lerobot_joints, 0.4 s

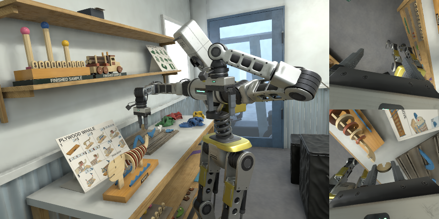R joints 91 69 -90 123 -89 91 34, 360 -270 227, 0 -1 -100, 35 -94 1, 38. L joints 163 84 -124 130 -58 115 -129, 248 328 390, 0 0 -100, 0 -100 0, 110. Torso joints 474. Base. Camera 756 973 553, -40 -90 -18, -91 41 -9
{"right_j1.pos": 91.4, "right_j2.pos": 68.8, "right_j3.pos": -89.9, "right_j4.pos": 123.4, "right_j5.pos": -89.2, "right_j6.pos": 91.0, "right_j7.pos": 34.1, "right_grip.pos": 35, "left_j1.pos": 163.1, "left_j2.pos": 84.5, "left_j3.pos": -123.6, "left_j4.pos": 130.3, "left_j5.pos": -58.1, "left_j6.pos": 115.0, "left_j7.pos": -129.0, "left_grip.pos": 100, "t1.pos": 473.6, "forward.pos": 0.0, "left.pos": 0.0, "turn_left.pos": 0.0}

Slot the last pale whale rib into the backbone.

{"right_j1.pos": 92.6, "right_j2.pos": 57.3, "right_j3.pos": -90.6, "right_j4.pos": 119.3, "right_j5.pos": -88.4, "right_j6.pos": 90.9, "right_j7.pos": 24.5, "right_grip.pos": 26, "left_j1.pos": 163.1, "left_j2.pos": 84.4, "left_j3.pos": -123.5, "left_j4.pos": 130.1, "left_j5.pos": -57.9, "left_j6.pos": 115.1, "left_j7.pos": -129.0, "left_grip.pos": 100, "t1.pos": 472.8, "forward.pos": 0.0, "left.pos": 0.0, "turn_left.pos": 0.0}
